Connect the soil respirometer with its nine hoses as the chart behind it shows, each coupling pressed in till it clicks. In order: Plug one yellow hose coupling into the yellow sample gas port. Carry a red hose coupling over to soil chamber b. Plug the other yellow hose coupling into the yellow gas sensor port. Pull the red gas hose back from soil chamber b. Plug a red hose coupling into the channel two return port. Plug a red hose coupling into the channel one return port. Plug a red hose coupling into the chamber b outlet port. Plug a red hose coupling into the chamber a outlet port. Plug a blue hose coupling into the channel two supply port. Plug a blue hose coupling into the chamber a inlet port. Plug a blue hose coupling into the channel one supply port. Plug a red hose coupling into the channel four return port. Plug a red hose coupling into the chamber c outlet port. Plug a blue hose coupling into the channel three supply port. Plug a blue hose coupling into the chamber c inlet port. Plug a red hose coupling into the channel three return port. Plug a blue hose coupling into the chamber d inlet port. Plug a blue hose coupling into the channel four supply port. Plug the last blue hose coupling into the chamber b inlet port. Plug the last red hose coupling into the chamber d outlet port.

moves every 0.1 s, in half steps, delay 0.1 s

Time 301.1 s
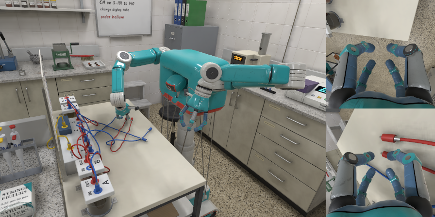C526 R447656534504577564426545450035t500476623i524500623m500524623r476500623e442580562 L529603420474595485524521595034t500524623i523500623m500476623r477500623e616553431

R502522504
R502514504t500505499i497500500m500497500r504500500
Rt500506500i498500501m500498501
Ri499500502m500498502r505500500
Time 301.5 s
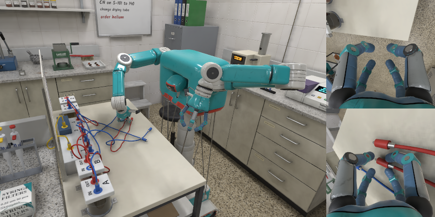C526 R447659534504577563426545450027t500478623i518500621m500519621r477500623e442581562 L530603420474595485524521595034t500524623i523500623m500476623r477500623e616554431

Rt500505500i505500502m500504502r505500500
Rt500505500i505500502m500505502r505500500
Rt500505500r505500500
R500506504502500500500t500505500r505500500
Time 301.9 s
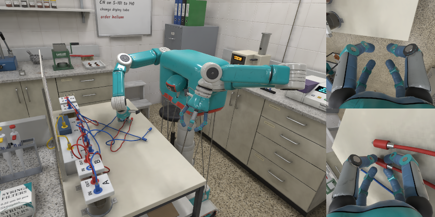C526 R447659534504577563426545450019t500485623i517500621m500517621r483500623e442581562 L529603420474595485524521595034t500524623i523500623m500476623r477500623e616554431

Rt500505500r505500500
Rt500505500r505500500
Rt500505500r505500500
Rt500505500r505500500
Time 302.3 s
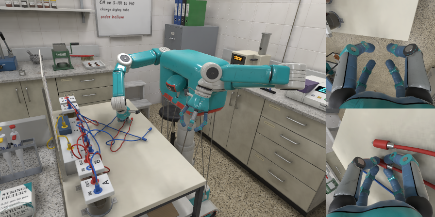C526 R447659534504577564426545450013t500490624i517500621m500517621r488500623e443581562 L529603420474595485524521595034t500524623i523500623m500476623r477500623e616554431

Rt500500499r506500500
Rt500501499i503500502m500503502r502500500
Rt500517489i483500491m500482491r522500485
Rt500529477i466500474m500466474r537500464
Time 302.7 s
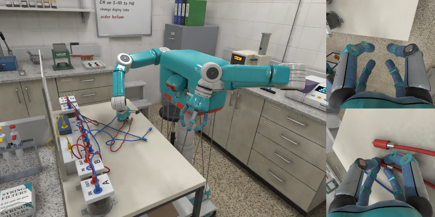C526 R447659534504577564426545450013t500491623i517500621m500517622r491500624e443581562 L529603420474595485524521595034t500524623i523500623m500476623r477500623e616554431

Rt500534466i458500456m500458456r543500443
Rt500532468i460500458m500460458r541500446
Rr540500448
R500510502t500529471r540500450
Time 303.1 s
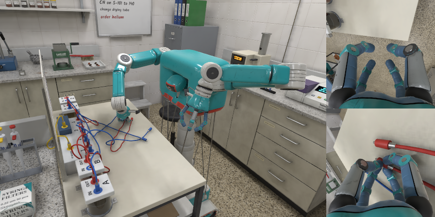C526 R447659534504576565426546451004t500498619i514500621m500515621r494500621e443581561 L530603420474595485524521595034t500524623i523500623m500476623r477500623e616554431

hold
hold
R500500502
R500486502
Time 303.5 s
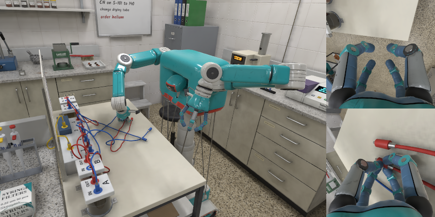C526 R447659534504576565426546451003t500498619i514500621m500515621r494500621e443581562 L529603420474595485524521595034t500524623i523500623m500476623r477500623e616554431

R500460502496500502500
R500436502495502505500t500527475i462500462m500461461r538500455
R500428500491508511500t500523481i467500471m500466470r535500464
R498432496486512520500t500520483i469500475m500468474r533500469
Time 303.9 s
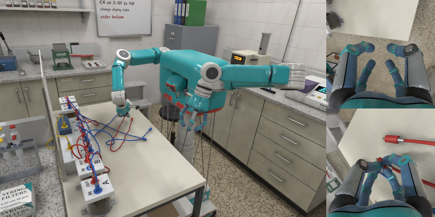C526 R447648534502579561423541451003t500499619i514500621m500515621r494500621e440572565 L529603420474595485524521595034t500524623i523500623m500476623r477500623e616554431

R493438489480518531500e496428521
R490444483472524536500e500426520
R485452478468526538500
R481460474466528538500
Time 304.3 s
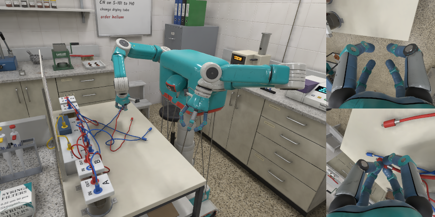C526 R444637530489588547409510459003t500499619i514500621m500515621r494500621e440558569 L529603420474595485524521595034t500524623i523500623m500476623r477500623e616553431

R476468467464528537500
R471472459462528535500
R466480450461528531500
R461484442459530529500
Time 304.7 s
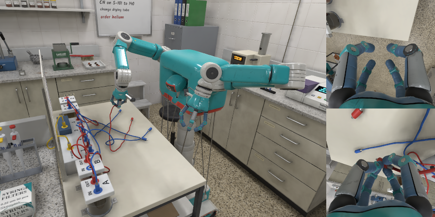C526 R437631521473593526404477481003t500499619i514500621m500515621r494500621e441551571 L529603420474595485524521595034t500524623i523500623m500476623r477500623e616553431

R456486437457530529500
R455488433455528528500
R453488431455528526500t500522481i467500472m500466471r534500465e512498484
R451488431454528522500t500524478i464500467m500463466r537500460e512502482
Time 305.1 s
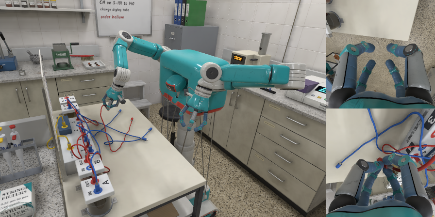C526 R426629507457590504411457513003t500499619i514500621m500515621r494500621e443550569 L529603420474595485524521595034t500524623i523500623m500476623r477500623e616554431

R452490433454526520500t500527474i462500461m500461460r539500453
R450494436454524518500t500528472i461500458m500460457r540500450
R447500442462518515500
R447506448471514510500
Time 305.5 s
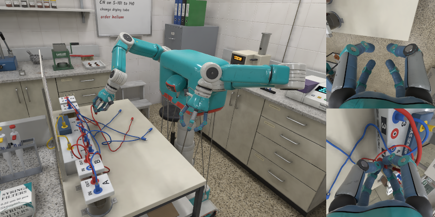C526 R415628492444582486422454542003t500499619i514500621m500515621r494500621e444554565 L529603420474595485524521595034t500524623i523500623m500476623r477500623e616554431

R446512456483508506500
R449518466492502503500
R461516479t500526474i462500461m500461460r539500454e506532483
R474510489498500500500t500524478i465500467m500463466r536500460
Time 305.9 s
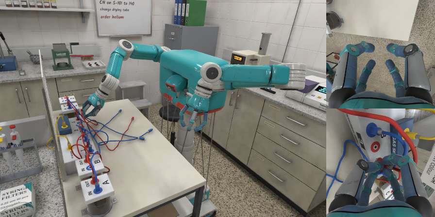C526 R404632485442579482425456548003t500499619i514500621m500515621r494500621e445563561 L529603420474595485524521595034t500524623i523500623m500476623r477500623e616553431

R489502495t500520484i469500475m500468474r533500469
hold
Rt500520483
hold
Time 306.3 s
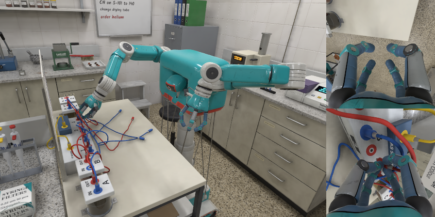C526 R402633484442579481425456549003t500499619i514500621m500515621r494500621e445564560 L529603420474595485524521595034t500524623i523500623m500476623r477500623e616553431

R500498500498500502500
R503506496497504504500
R507514491493506507500
R507520489489506509500
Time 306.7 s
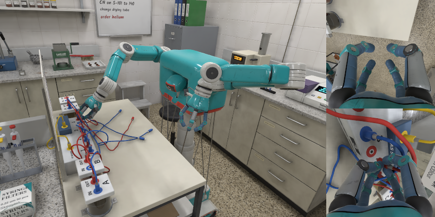C526 R402634483439577481427455552003t500499619i514500621m500515621r494500621e446565559 L529603420474595485524521595034t500524623i523500623m500476623r477500623e616553431

R505520491489508511500
R505516495493506507500
R502510498
R496508502
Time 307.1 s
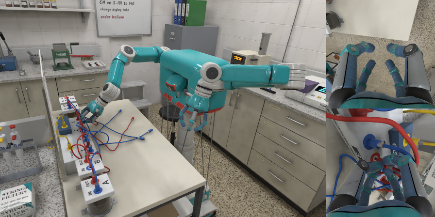C526 R403638482434572479432454557003t500499619i514500621m500515621r494500621e447568557 L529603420474595485524521595034t500524623i523500623m500476623r477500623e616553431

R493508505
R494508503498500498500
R500510500498500496500
R500518500499500494500t500523479i466500469m500464468r536500462
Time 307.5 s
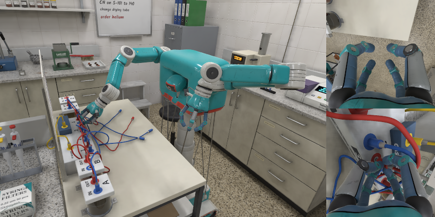C526 R402640482435573478431455557003t500499619i514500621m500515621r494500621e447570558 L529603421474595485524521595034t500524623i523500623m500476623r477500623e616553431

R500526500499500492500t500525476i463500464m500461463r538500456
R500534502t500527472i461500458m500459457r540500450
R498540502499500494500
R498534500501500494500
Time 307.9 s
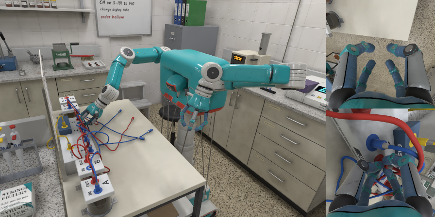C526 R402642482436574477431458558002t500500619i514500621m500515621r494500621e446572558 L530602421474595485524521595034t500524623i523500623m500476623r477500623e616553431

hold
R500520500504500498500e507506491
R500510500504500501500
R500506500502498504500
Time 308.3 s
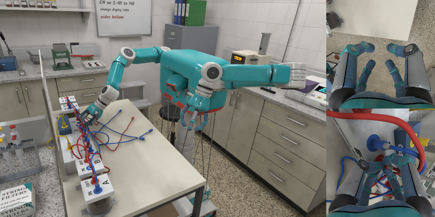C526 R402642482435573479431456558002t500499619i513500621m500515621r494500621e447571557 L530603421474595485524521595034t500524623i523500623m500476623r477500623e616553431

R500502500502498504500
R500502500502500502500
hold
hold
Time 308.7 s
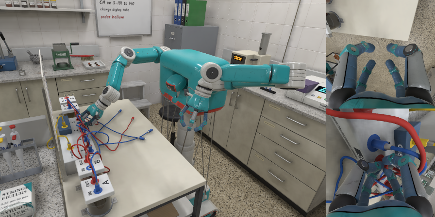C526 R402642482434572479432454557002t500500619i513500621m500515621r494500621e447571557 L529603420474595485524521595034t500524623i523500623m500476623r477500623e616553431

R500496500m500459456
R500492500t500526473m500459457r540500451
R500490500t500517484i468500472m500466471r532500468
Rt500496498i489500493m500487492r507500492
Rt500479504i508500501m500506501r485500501
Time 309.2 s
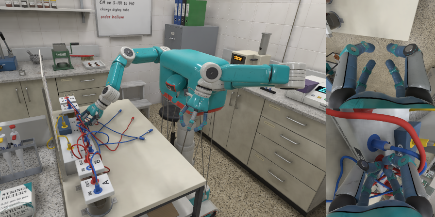C526 R402642482435573479431454557003t500499619i513500621m500515621r494500621e447570557 L529603420474595485524521595034t500524623i523500623m500476623r477500623e616553431

Rt500478505i511500502m500509502r483500502
Rt500482505i512500503m500510502
Ri509500502m500509502
Ri504500501m500503501
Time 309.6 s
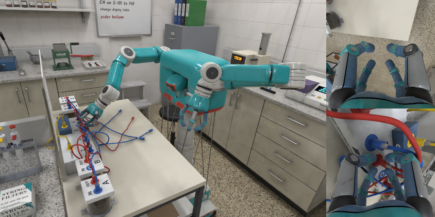C526 R402641482434572479432454557031t500478623i523500623m500523623r480500622e447570557 L529603420474595485524521595034t500524623i523500623m500476623r477500623e616553431

Rr496500501
R502498502t500497500m500498499
R502494502t500497501m500499500r495500502
R508486503t500497501m500499500
R515478506r496500501
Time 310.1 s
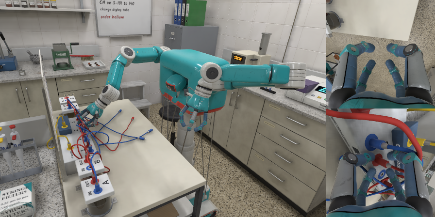C526 R402640482434572479432454557035t500476623i525500623m500524623r477500623e447569557 L529603420474595485524521595034t500524623i523500623m500476623r477500623e616553431

R525464509t500501500i499500500r499500500
R536454514r501500500
R542448515e505444511
R544450515r501500500
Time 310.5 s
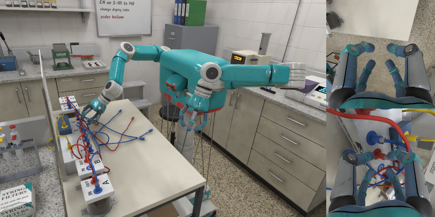C526 R408633484434572479431454557034t500476623i524500623m500524623r475500624e447559560 L529603420474595485524521595034t500524623i523500623m500476623r477500623e616553431

R544452515
R544452515
R546458514499502492500
R548464514498504482500
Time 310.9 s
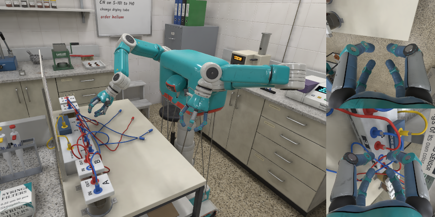C526 R418623487435573479431455557034t500476623i524500623m500524623r476500624e448550563 L529603420474595485524521595034t500524623i523500623m500476623r477500623e616554431

R552472512498506468500
R554478510497508458500
R557488507496510450500e483500522
R561496507497510444500
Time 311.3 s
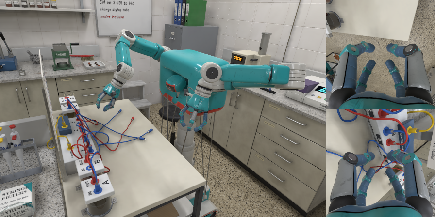C526 R429618489454586479425475562034t500476623i524500623m500524623r476500624e445548568 L529603420474595485524521595034t500524623i523500623m500476623r477500623e616554431

R561504505499512442500
R559512503501512443500
R557516503501514443500
R557520503503514443500
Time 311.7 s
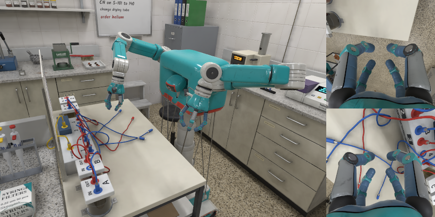C526 R443620489491598480427507568034t500476623i524500623m500524623r476500624e440555570 L529603420474595485524521595034t500524623i523500623m500476623r477500623e616554431

R557524503505514443500
R555530501507512443500
R553534502507512443500e490568497
R551538502509512444500
